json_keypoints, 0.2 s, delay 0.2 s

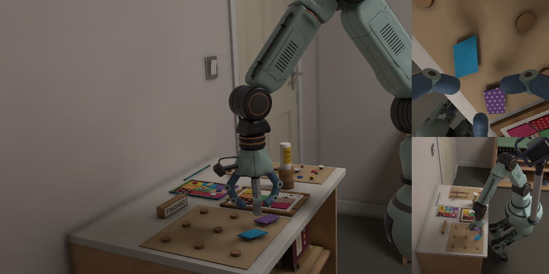R 326 278 859, 0 -1 -100, 35 -94 0, 48, tips 0 -32 132, 28 16 133, -28 16 132. Base. Camera 50 1199 1253, 38 -90 -22, -93 -37 -7
{"arm": {"points": [326.4, 278.2, 979.3, 314.2, 309.5, 859.2, 338.2, 245.6, 859.4], "thumb": [0.0, -32.2, 132.5], "index": [27.9, 16.0, 133.2], "middle": [-27.5, 16.2, 132.4]}, "base": [0.0, 0.0, 0.000]}

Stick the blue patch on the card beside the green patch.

{"arm": {"points": [322.4, 303.2, 961.0, 310.1, 335.3, 841.1, 334.0, 271.9, 840.8], "thumb": [0.0, -31.7, 132.4], "index": [27.9, 16.1, 133.3], "middle": [-27.4, 15.9, 132.4]}, "base": [0.0, 0.2, 0.000]}
